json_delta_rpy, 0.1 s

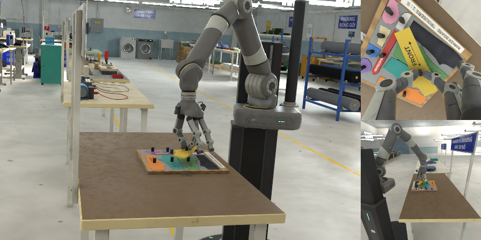R 442 -307 83, 5 4 -100, 65 76 6, 9, tips 0 -18 176, 30 96 176, 0 14 178, -30 95 176. Base. Camera 2287 -248 524, -98 -5 -19, -6 100 6

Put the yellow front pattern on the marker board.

{"arm": {"position": {"x": -0.4, "y": 19.6, "z": -1.1}, "rotation": {"roll": 0.0, "pitch": 0.0, "yaw": 8.0}, "grip": 0.00}}
